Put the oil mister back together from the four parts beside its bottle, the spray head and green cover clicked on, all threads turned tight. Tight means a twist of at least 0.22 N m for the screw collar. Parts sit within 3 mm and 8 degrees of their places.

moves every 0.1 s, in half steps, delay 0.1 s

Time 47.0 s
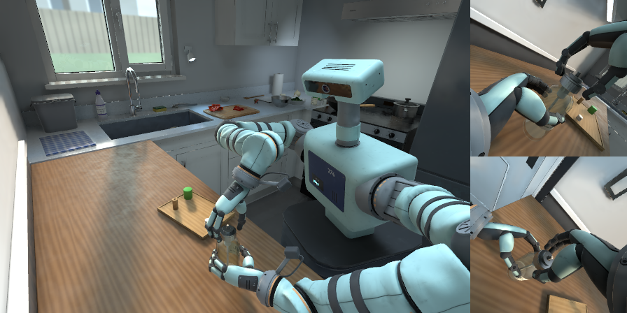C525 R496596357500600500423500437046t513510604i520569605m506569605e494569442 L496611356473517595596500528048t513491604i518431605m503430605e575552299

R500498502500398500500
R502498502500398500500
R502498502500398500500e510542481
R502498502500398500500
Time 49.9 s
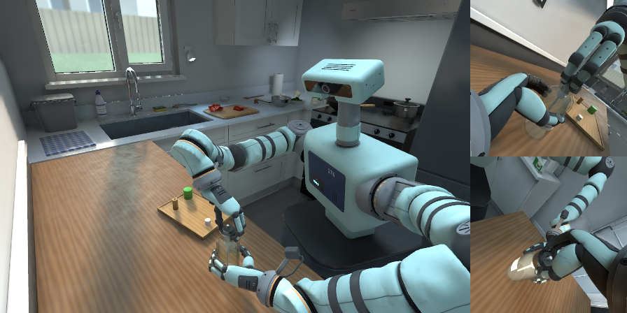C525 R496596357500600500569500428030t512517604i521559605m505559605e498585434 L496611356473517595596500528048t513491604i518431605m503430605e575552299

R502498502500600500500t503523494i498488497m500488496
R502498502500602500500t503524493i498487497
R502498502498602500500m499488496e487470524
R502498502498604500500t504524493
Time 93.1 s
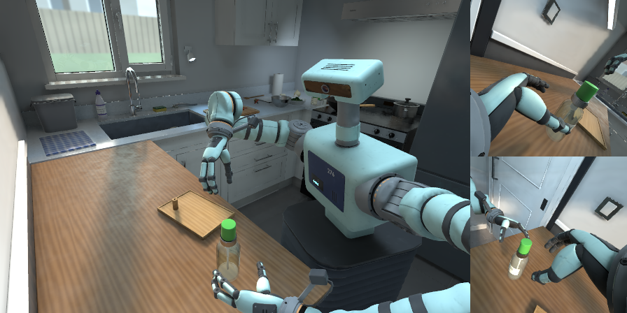C525 R491574374522594474441491420054t512506605i520573606m505573605e487567470 L502602335472517595596500528081t513507604i518413605m503413605e593552294

R491488539491546482500t500497500 L510476471
R491488539491544482500t500496500i500504500m500504500 L506486489
R493488535491540482500
R497492528494530487500t500497500m500503500
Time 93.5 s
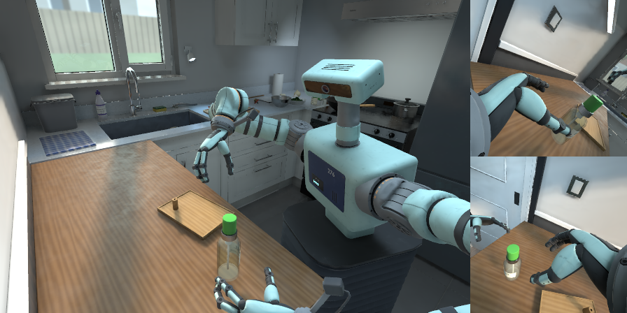C525 R489572381523589460417497445062t512502605i520577606m505577605e488564480 L504599328473517595596500528081t513509604i518413605m503412605e601555292

R499494518497518493500
R500496508498510498500m500501500
hold
hold
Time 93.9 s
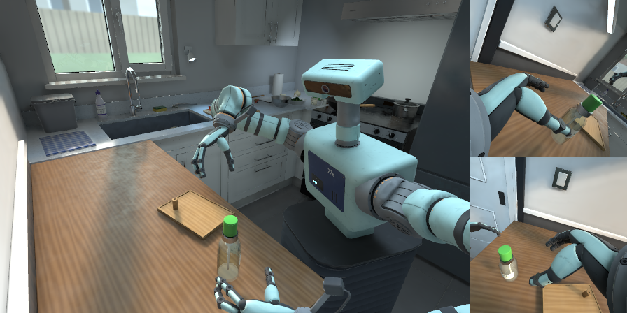C525 R488571384522586455410500456066t512500605i520578606m505579605e489561484 L504599329473517595596500528081t513509604i518413605m503412605e601555292

hold
hold
hold
L503494505
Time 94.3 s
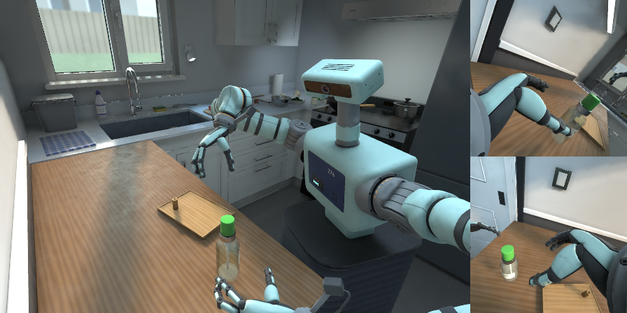C525 R488571384522586455410500456066t512500605i520578606m505579605e489561484 L504599329473517595596500528081t513509604i518413605m503412605e601555292

hold
L504496503
hold
hold
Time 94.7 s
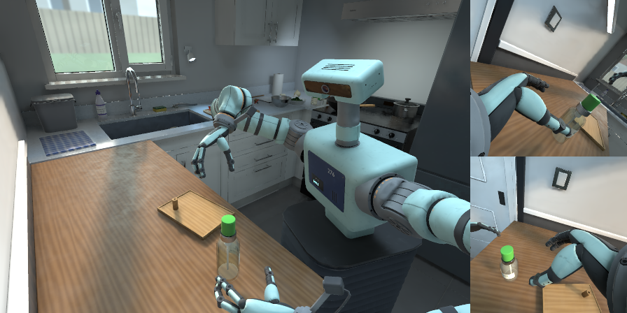C525 R488571384522587455410500456066t512500605i520578606m505579605e489561484 L504598329473517595596500528081t513509604i518413605m503412605e601555292

hold
hold
hold
hold
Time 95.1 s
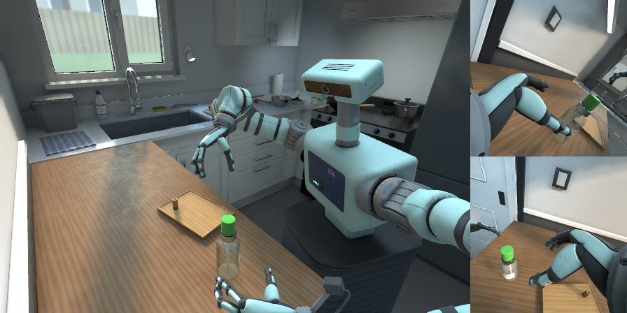C525 R488571384522587455410500456066t512500605i520578606m505579605e489561484 L504599329473517595596500528081t513509604i518413605m503412605e601555292

done
